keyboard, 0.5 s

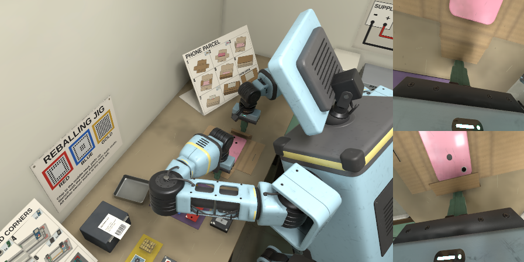R 212 993 969, 0 100 0, -89 0 47, 0. L 85 1005 726, 0 100 0, 89 0 -46, 0. Base. Camera 1017, 0 72 69, 100 0 0

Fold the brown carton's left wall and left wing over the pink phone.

R> a7 f11 s13 L> r5 w2
